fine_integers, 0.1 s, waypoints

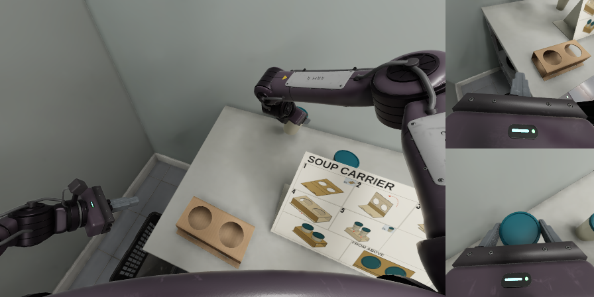R 671 -306 979, 45 -62 -64, -81 -59 0, 81. L 357 239 969, 44 -65 -62, -82 -57 0, 0. Base. Camera 131 -2 1512, 59 -3 -80, -4 -100 0
67096,-30603,97941,22676,-11546,10568,8054,35699,23877,96889,22197,-11698,10794,0,0,0,0

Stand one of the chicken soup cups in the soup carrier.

64732,-24650,99622,24832,-8447,11561,7826,35594,23905,96896,22195,-11766,10734,354,-35,12,-1
